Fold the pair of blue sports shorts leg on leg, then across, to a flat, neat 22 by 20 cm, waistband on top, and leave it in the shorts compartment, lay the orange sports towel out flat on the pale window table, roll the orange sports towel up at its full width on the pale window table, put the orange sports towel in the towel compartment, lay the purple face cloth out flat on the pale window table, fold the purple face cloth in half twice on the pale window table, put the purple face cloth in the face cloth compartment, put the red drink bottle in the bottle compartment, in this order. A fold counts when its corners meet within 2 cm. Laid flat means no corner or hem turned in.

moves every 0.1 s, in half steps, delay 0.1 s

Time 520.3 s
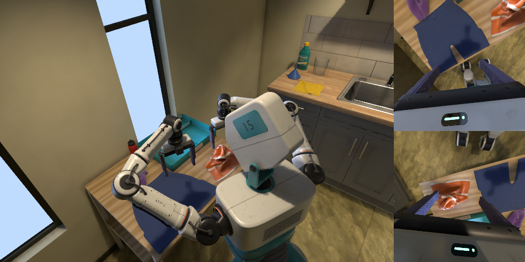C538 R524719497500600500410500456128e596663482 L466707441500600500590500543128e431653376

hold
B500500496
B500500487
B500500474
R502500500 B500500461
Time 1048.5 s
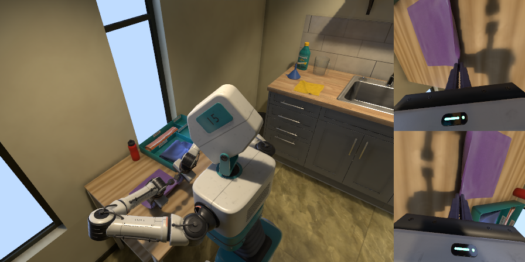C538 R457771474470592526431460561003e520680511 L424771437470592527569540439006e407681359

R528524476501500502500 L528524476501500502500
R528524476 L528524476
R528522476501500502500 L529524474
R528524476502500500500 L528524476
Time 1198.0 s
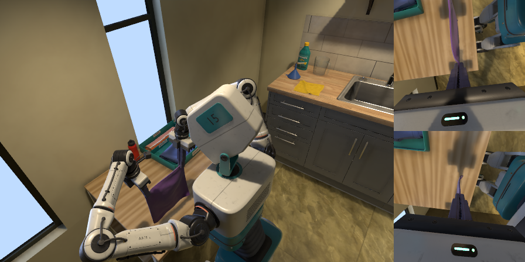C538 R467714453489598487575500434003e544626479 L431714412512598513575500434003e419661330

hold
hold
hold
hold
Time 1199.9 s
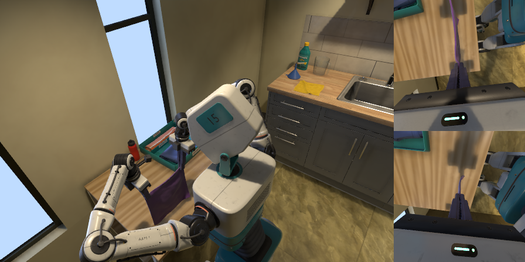C538 R466720454487598488575501434003e543627480 L430720413511598514575502433003e419662329

R486534515505502505500 L483534510505498505500
R481530518506502508500 L480530516506500508500
R477528521506500508500 L475528521506500508500
R474528525506500508500 L472526522506500508500
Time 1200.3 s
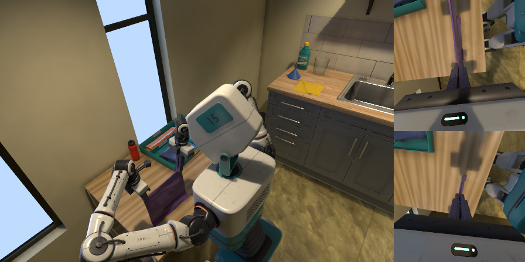C538 R462727457483598491575507434003e540628480 L425727416507598518575507434003e418665329

R472526524506500508500 L472526524506500508500
R472526524506500508500 L474526525506498510500e496500507
R472524524508500508500 L474526525506498510500e496500507
R474524525508500508500 L474524525508500508500e496504507
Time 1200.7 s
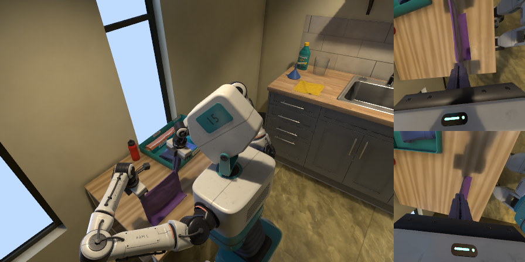C538 R456733463478597496574514435003e535630480 L419733421501598522574514435003e416666331

R474526523506500508500 L474524523506500508500
R474526523506500508500 L474524523506500508500
R474526523506500508500 L474526523506500508500
R474526523506500508500 L472526522508500508500
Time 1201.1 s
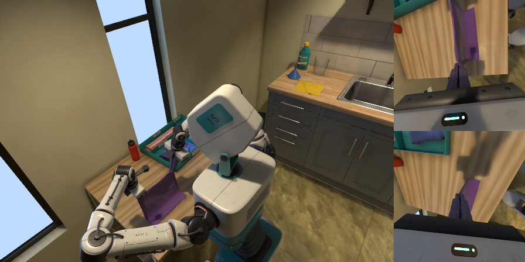C538 R450739468472596500573521436003e530631478 L414739427496596527573521435003e415667334

R474524523506500508500 L472526522508500508500
R474524525506502508500 L474524523506500508500
R474524525506502508500 L474524525506500508500
R474524525506500508500 L474524525506500508500e489520512
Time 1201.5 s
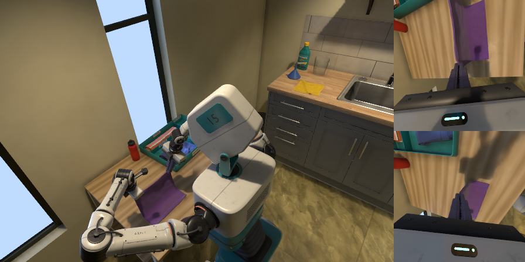C538 R444745473467594505572528436003e525634477 L408745432491594531572528436003e413670336

R474524523506500508500 L472524522506500508500
R472524522506500508500e478516499 L472524524507500506500
R472524524506500508500e479522512 L472524524507500506500
R473524527506500508500e481524518 L472522524506500508500
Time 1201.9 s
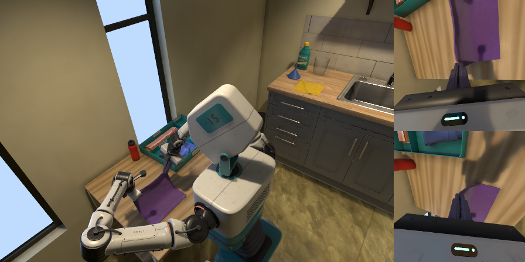C538 R438750478463592509570535438003e520637476 L402750437487592536570534438003e411673339

R472522524507500506500e483526519 L474522525506500508500
R472520524505500505500e482526516 L472520524505498505500
R471520526505500505500e482526516 L470520524505500505500
R474518525505500505500e484524515 L474518525505500505500
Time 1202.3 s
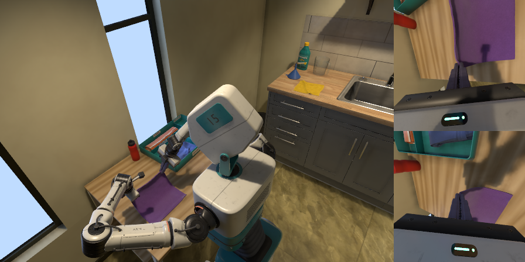C538 R432755484459590513569540439003e516643480 L395755443482590539569540439003e410675343

R484510515 L484510515
hold
hold
R500500500
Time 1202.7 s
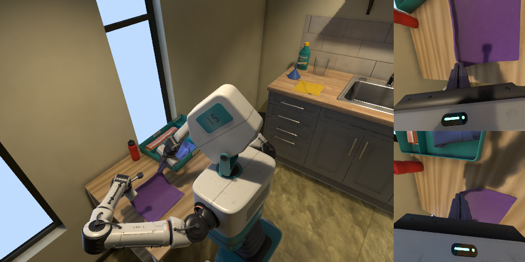C538 R429757487457589514568542440003e514647483 L393757445481589541568542440003e409676346

hold
hold
hold
R513498489502490500500 L510500490501500502500
R526498477502478499500 L523498479
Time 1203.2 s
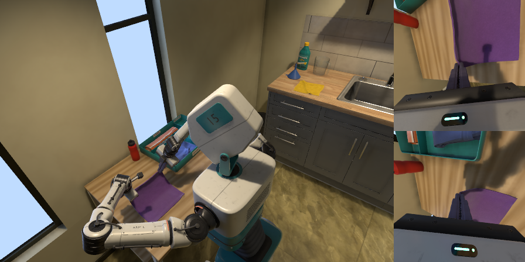C538 R429757487457589514568542440003e513647483 L393757445481589541568542440003e409676346

R529498474502474499500 L531498474501500502500
R529500474500476498500 L529500474
R530502476500482498500 L528502476500502502500e503520470
R530504476502488499500 L530504476
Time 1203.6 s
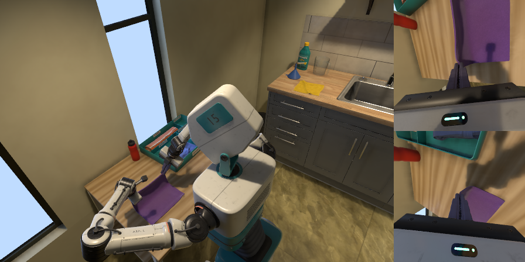C538 R435757481456590508578542453003e518644485 L398757440479589542567544441003e410677340

R530506478502490499500 L530506476502500500500
R529508480500490498500e506490493 L530508478
R529510480500490498500e508494502 L532510479501500502500
R529512480502488499500e506496501 L529512480
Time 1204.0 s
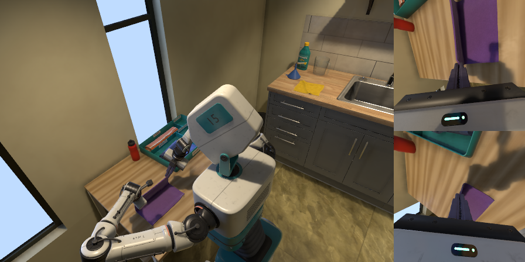C538 R441758476456590505582542461003e519641482 L405758435479588542567545441003e411680334

R527516480502488499500e503500503 L529516480
R524518483502490499500e501504506 L527518482501500502500
R522516487501492496500e498504508 L522516485
R518518484499492496500e502516527 L517514490
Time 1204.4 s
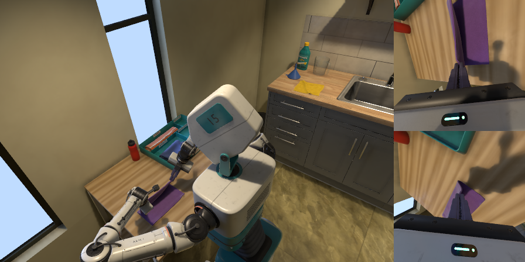C538 R447761472457590503585542469003e520641482 L411761431477587543566547441003e412682331

R520522474499490496500e522572608 L512514491
R515516489502496500500e545622658 L514514491502500500500
R513514507503502503500e540624622 L519520490e500522490
R516522500504502501500e523610577 L522526485501500502500e503530488
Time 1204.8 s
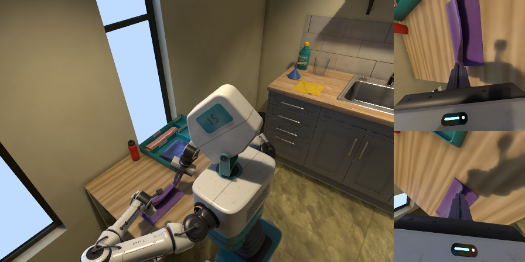C538 R451765468459591501588540473003e525655502 L415764428477587544566547441003e412684329

R517528488504502501500e511602550 L520530484
R519530488502502499500e508594535 L519530488501500502500
R519532490502502499500e508586527 L519532488
R514534491e506576518 L517532488501500502500
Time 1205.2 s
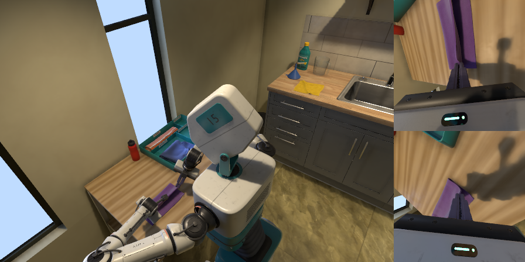C538 R455771467459591504587541472003e529678515 L419771425475586545565549442003e412690328

R512534491e504570509 L513534489
R512532491502500499500e503556507 L512532493502500500500
R507518496e500532500 Le499516496
Re501508502 L500504498
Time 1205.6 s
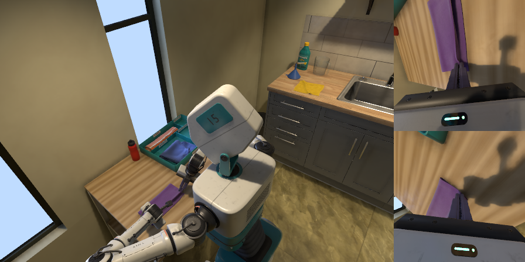C538 R458778465459591505587541472003e530693518 L423778423475585546565550442003e412693328

hold
L500500500
R500502498
R502502499
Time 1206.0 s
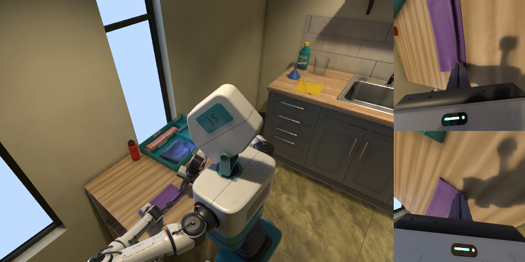C538 R458779465459591506587541472003e530694518 L423779423475585546565550443003e412694327

R505502497500498498500e505514503
R505502497499496498500e509520504 L500500500498500500500
R502502499e506516501 L500502498
Re502506500
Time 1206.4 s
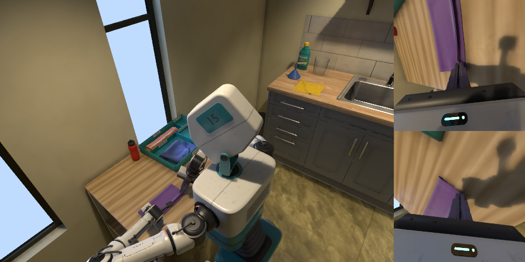C538 R459779465460592505588539473003e531697518 L423779423475586545565549442003e412694328

R500500498
hold
hold
R496496501500500498510e500508500 L497496503500500498510
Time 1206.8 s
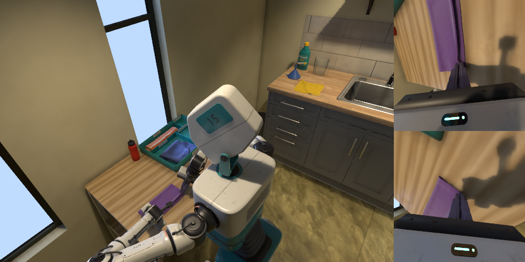C538 R459779464460592504588540473003e531698519 L423779423475586545565549442003e412694328

R491494504500498498518e502512500 L494494507500500498518
R491496504e500504500 L492494506
R493496503 L495496505
R503496497499500496500 L502498499497498497500
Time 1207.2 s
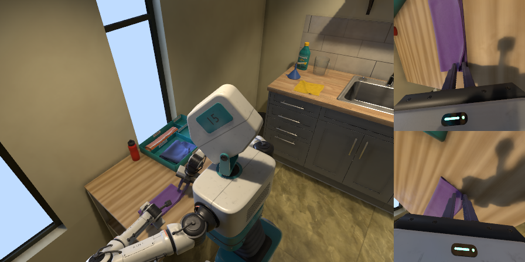C538 R458778465461592504589539474021e531699519 L422778424476586545565549442021e412694328

R512498493498498491500 L510500492494500492500
R516500491496494489500 L513500489490500490500
R521500490495492485500 L515498487489500487500
R521494490496494483500 L515494487487500487500
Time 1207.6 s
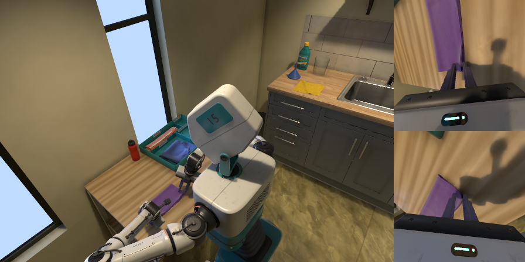C538 R460778463468595501592532476021e530698518 L424778422481590540568541440021e412692329

R516486491498494483500 L513488487487500487500
R512476494497494485500 L509476490487500485500
R509470496495494485500 L505468495489500485500
R505478497 L505478497492500492500
